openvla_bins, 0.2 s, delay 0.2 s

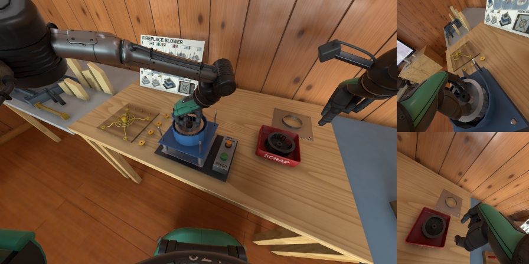R 352 -44 369, 1 66 75, 62 -59 51, 20, tips 15 23 125, 15 71 126, 6 43 74, -10 40 66, -21 39 60. L -33 -34 480, 2 65 76, 94 26 -24, 33, tips 15 -23 124, 24 -71 126, 7 -71 125, -10 -40 66, -22 -39 59. Base. Head 4 41. Camera 481, -1 -66 -75

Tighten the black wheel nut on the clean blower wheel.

128 128 128 128 128 128 52 128 128 128 128 128 128 128 128 128 128 128 128 128 128 128 128 128 128 128 128 128 64 128 125 128 128 133 129 128 133 128 128 128 128 128 128 128 128 128 128 128 128
